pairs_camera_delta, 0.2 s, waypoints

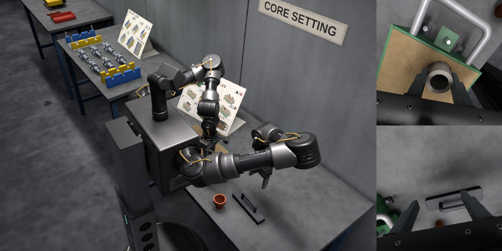R 317 247 1476, 1 77 64, 50 55 -67, 82. L 104 148 1601, 1 77 63, -64 49 -59, 43. Base. Camera 1269, -1 -77 -64

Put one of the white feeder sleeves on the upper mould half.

R: position x=+0 y=+0 z=+0 rotation rx=-0.3 ry=+0.3 rz=+0.1 | L: position x=+0 y=-1 z=-1 rotation rx=+0.3 ry=+0.2 rz=+0.5 grip=+10 | base forward=+0 left=+0 turn_left=+0.0
